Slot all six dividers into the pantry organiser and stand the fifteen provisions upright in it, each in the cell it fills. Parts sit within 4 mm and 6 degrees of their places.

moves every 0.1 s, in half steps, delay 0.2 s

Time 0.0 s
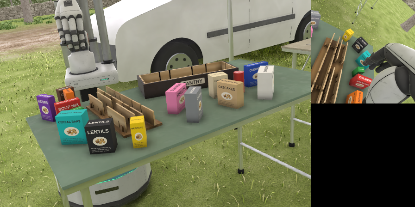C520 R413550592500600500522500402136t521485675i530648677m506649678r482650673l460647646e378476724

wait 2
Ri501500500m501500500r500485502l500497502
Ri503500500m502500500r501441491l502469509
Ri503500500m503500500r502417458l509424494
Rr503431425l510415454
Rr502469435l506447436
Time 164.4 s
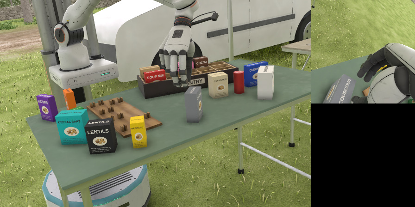C520 R513586524499600501462501407047t521532677i533601678m509601678r486557594l470556584e440490614

R414500430497474497500
R407500440497474497500
R399500449499474499500
R393498463499472499500
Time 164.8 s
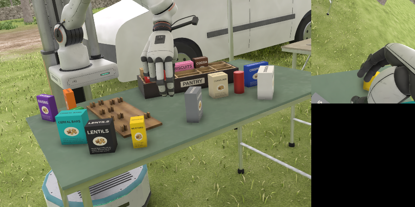C520 R496586508499600501482501402047t521532677i533601678m509601678r486557594l470556584e429483610

R390500475497472500500
R390500489497472500500
R394500499499474499500
R402498507499476499500
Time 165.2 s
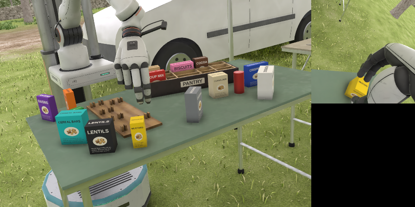C520 R473587500499600500503500400047t521532677i533601678m509601678r486557594l470556584e414475611

R415498515500480500500
R427500519501482501500
R439500520501484501500
R449500518500486500500
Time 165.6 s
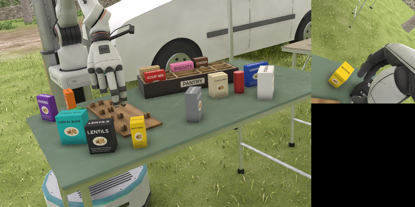C520 R453587502500600499521499402047t521532677i533601678m509601678r486557594l470556584e404469615

R453498520501488499500
R457498522501490499500
R463500522501490501500
R464500523501490501500
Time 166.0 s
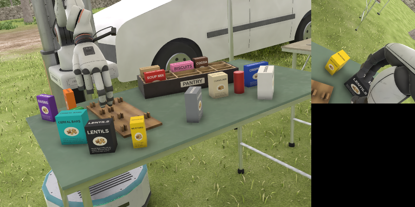C520 R442587506501600500532499405047t521532677i533601678m509601678r486557594l470556584e398466619

R464498523500490500500
R464498526500490500500
R468500525500490500500
R481500515
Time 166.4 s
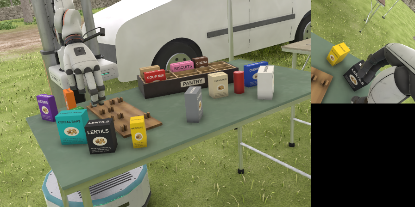C520 R434587511500600499539499408047t521532677i533601678m509601678r486557594l470556584e394464623

R491500505503498500500
R499498501
hold
R497498503500498500500
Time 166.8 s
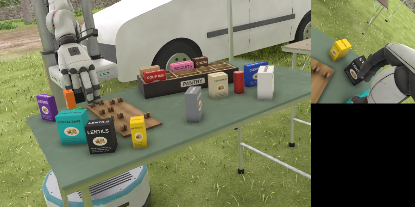C520 R431587514500600500542500409047t521532677i533601678m509601678r486557594l470556584e393463624

R484498515500494500500
R470498529500490500500
R459498539500488500500
R455500543500486500500
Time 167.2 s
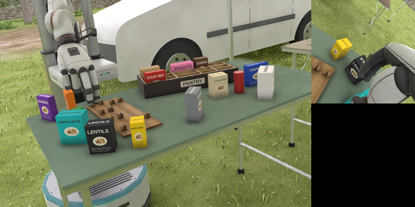C520 R429587516500600500545500411047t521532677i533601678m509601678r486557594l470556584e391462626

R451500550500482500500
R448502555500480500500
R449508560501480501500
R453512558503482500500
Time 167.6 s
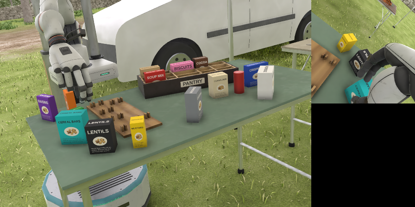C520 R419587525500600499555499417047t521532677i533601678m509601678r486557594l470556584e387460633

R468516542503486500500
R481516524503492500500
R493510513
hold
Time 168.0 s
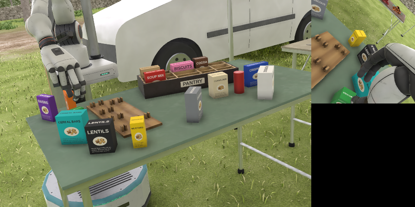C520 R410590536501600499565499424047t521532677i533601678m509601678r486557594l470556584e385459636

hold
R500500500
hold
hold
